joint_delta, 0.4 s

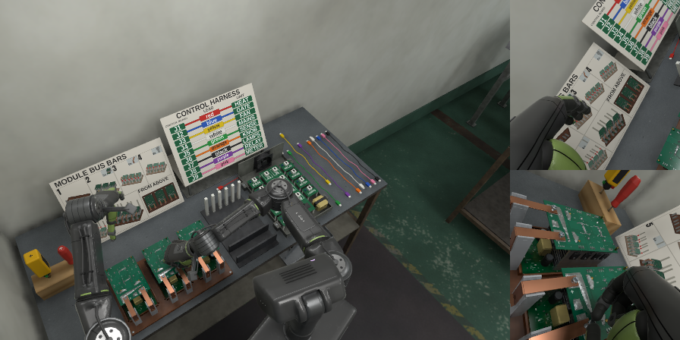R joints 85 28 -91 110 52 -68 58, 483 -1 113, 3 -2 -100, 86 50 2, 0, tips 18 35 106, 19 54 108, 6 44 68, -10 42 60, -21 41 54. L joints 116 19 -93 51 113 -73 -11, 618 76 381, -1 0 -100, -70 71 0, 96, tips 15 22 118, 21 -115 119, 4 -115 120, -13 -116 116, -28 -113 96. Torso joints 404. Base. Camera -29 294 1339, 37 -51 -78, -77 -64 5

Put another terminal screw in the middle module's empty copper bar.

R493501497499491504502501t499502499i501497498m500500500r500500500l500500499 Lm500500501r500500500l500500500 B500500500
